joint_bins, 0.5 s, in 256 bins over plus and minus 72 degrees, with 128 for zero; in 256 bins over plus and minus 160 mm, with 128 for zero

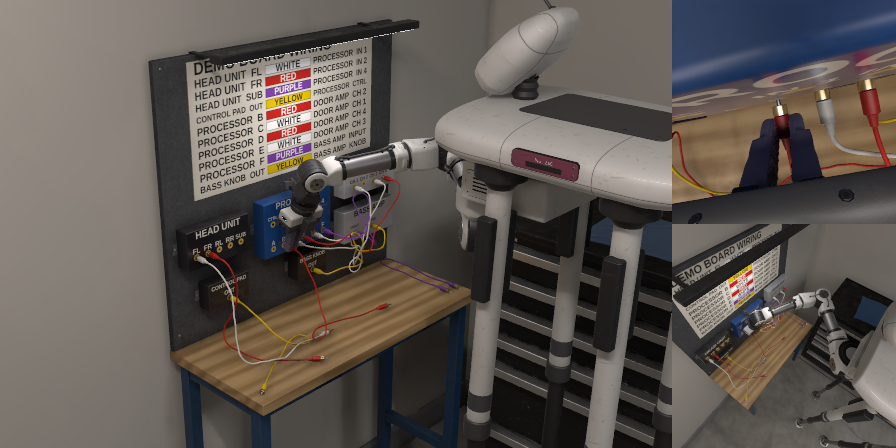R joints 46 100 -94 110 79 -74 67, 784 73 206, 36 1 -93, 1 -100 -1, 11. Torso joints 671. Camera -781 1483 1117, 65 -66 -38, -71 -71 0

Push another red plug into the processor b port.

126 127 128 124 127 128 126 0 128
